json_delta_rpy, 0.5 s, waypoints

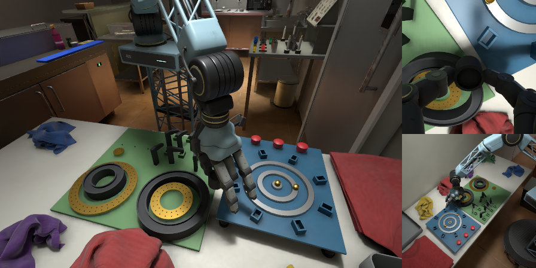R 558 597 119, 1 2 -100, 40 91 3, 34, tips 0 -30 175, 30 102 173, 0 28 178, -30 98 175. Camera 889 744 533, -70 -39 -60, -47 88 -3

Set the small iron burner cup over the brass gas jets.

{"arm": {"position": {"x": -66.0, "y": 103.3, "z": 17.4}, "rotation": {"roll": 0.1, "pitch": -0.3, "yaw": 3.1}, "grip": 0.13, "thumb": {"thumb_x": 0.0, "thumb_y": 23.6, "thumb_z": -8.8}, "index": {"index_x": 0.0, "index_y": -2.1, "index_z": 0.4}, "middle": {"middle_x": 0.0, "middle_y": -36.0, "middle_z": -15.9}, "ring": {"ring_x": 0.0, "ring_y": -2.7, "ring_z": 1.1}}}
